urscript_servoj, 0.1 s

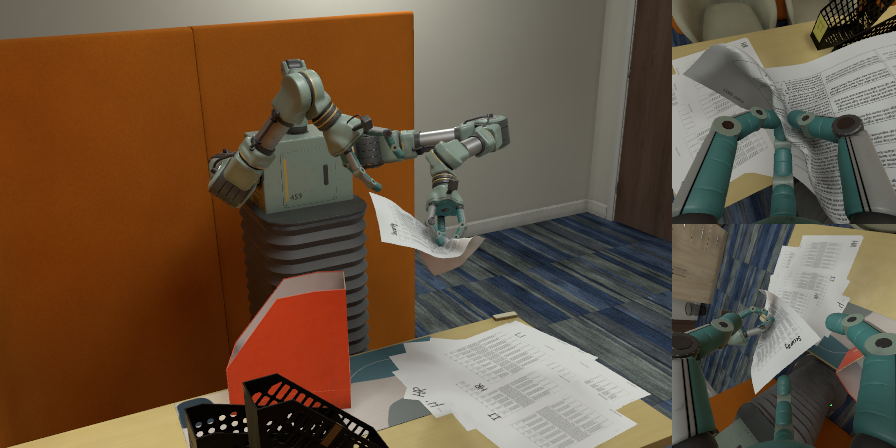R joints 98 14 -41 69 -134 125 -64, 580 -10 548, 19 62 -76, -11 -75 -65, 95, tips 0 -56 147, 48 28 147, -48 28 147. L joints 107 58 -102 126 -132 61 -15, 540 181 331, 62 -36 -69, 2 -88 48, 1, tips 0 13 143, 9 -5 143, 2 -1 144. Torso joints 369. Camera 1795 -607 928, -87 35 -34, 39 92 -4
servoj([1.7041, 0.2492, -0.7203, 1.2109, -2.3338, 2.1851, -1.1250]) # right
rq_move(85) # right
set_thumb([0.000, -0.056, 0.147]) # right
set_index([0.048, 0.028, 0.147]) # right
set_middle([-0.048, 0.028, 0.147]) # right
servoj([1.8652, 1.0057, -1.7853, 2.2001, -2.2957, 1.0589, -0.2577]) # left
rq_move(253) # left
set_thumb([0.000, 0.013, 0.143]) # left
set_index([0.009, -0.005, 0.143]) # left
set_middle([0.002, -0.001, 0.144]) # left
set_torso([0.369])

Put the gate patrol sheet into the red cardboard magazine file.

servoj([1.5766, 0.2974, -0.6198, 1.4350, -2.3518, 2.1539, -0.9353]) # right
set_index([0.048, 0.028, 0.146]) # right
set_middle([-0.049, 0.028, 0.146]) # right
servoj([1.8653, 1.0046, -1.7850, 2.2002, -2.2960, 1.0594, -0.2567]) # left
rq_move(193) # left
set_thumb([0.000, -0.013, 0.126]) # left
set_index([-0.021, 0.012, 0.115]) # left
set_middle([0.034, 0.020, 0.107]) # left
